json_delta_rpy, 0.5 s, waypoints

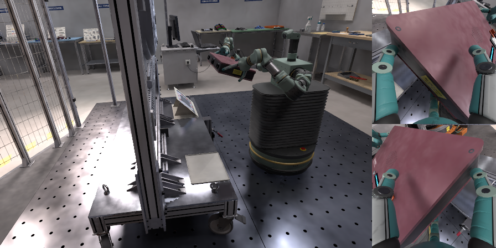R 517 -236 943, 47 75 -46, 38 -64 -67, 142, tips 0 -82 147, 73 41 146, -69 43 146. L 537 184 947, 40 -78 -48, -43 -62 65, 142, tips 0 82 146, 72 -42 146, -71 -42 146. Base. Camera 1013 1655 1306, -8 -89 -44, -99 11 -4

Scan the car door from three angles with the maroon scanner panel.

{"right": {"position": {"x": -12.0, "y": 25.2, "z": -144.4}, "rotation": {"roll": 5.1, "pitch": -12.8, "yaw": -6.8}, "grip": 0.94, "thumb": {"thumb_x": 0.0, "thumb_y": 0.5, "thumb_z": -0.4}, "index": {"index_x": -10.6, "index_y": -26.6, "index_z": 5.1}, "middle": {"middle_x": 14.7, "middle_y": -22.7, "middle_z": 5.6}}, "left": {"position": {"x": 42.9, "y": -12.6, "z": -106.3}, "rotation": {"roll": 5.1, "pitch": -12.7, "yaw": -12.8}, "grip": 0.94, "thumb": {"thumb_x": 0.0, "thumb_y": -0.1, "thumb_z": 0.1}, "index": {"index_x": -6.2, "index_y": 32.3, "index_z": 3.5}, "middle": {"middle_x": 6.2, "middle_y": 18.2, "middle_z": 4.0}}}
